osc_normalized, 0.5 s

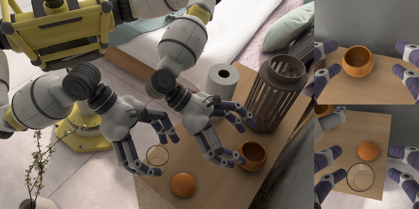R 911 178 154, 52 48 -71, 64 -76 -4, 100, tips 29 -64 234, 29 61 234, -29 61 234, -29 -61 234. L 968 451 143, 65 61 -46, 68 -73 -1, 123, tips 29 74 235, 29 -74 235, -29 -74 234, -29 74 235. Camera 1276 26 927, -57 23 -79, 37 93 0

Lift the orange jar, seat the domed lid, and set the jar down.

[0.366, 0.278, -0.313, -0.103, 0.088, -0.234, -0.08, 0.000, 0.000, 0.000, 0.000, 0.000, 0.000, 0.000, 0.000, 0.000, 0.000, 0.000, 0.000, -0.010, 0.268, -0.117, 0.079, -0.089, 0.068, -0.22, 0.000, 0.000, 0.000, 0.000, 0.000, 0.000, 0.000, 0.000, 0.000, 0.000, 0.000, 0.000]
